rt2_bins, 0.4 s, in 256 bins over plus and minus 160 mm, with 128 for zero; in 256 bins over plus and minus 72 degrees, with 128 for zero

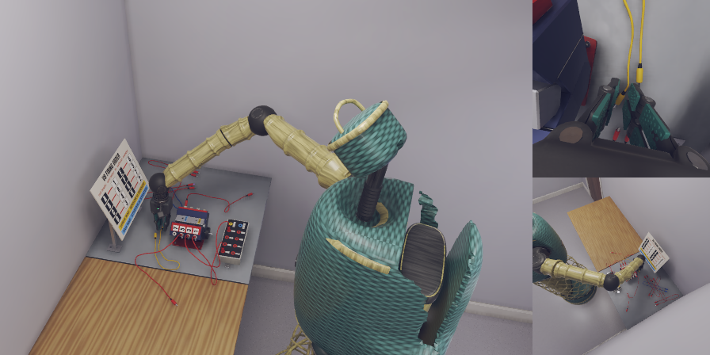R 845 -273 47, 1 1 -100, 98 20 1, 17. Base. Camera 56 934 1534, 21 -73 -65, -94 -34 8

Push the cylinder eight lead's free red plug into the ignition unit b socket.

0 147 83 160 128 128 121 215 128 128 128
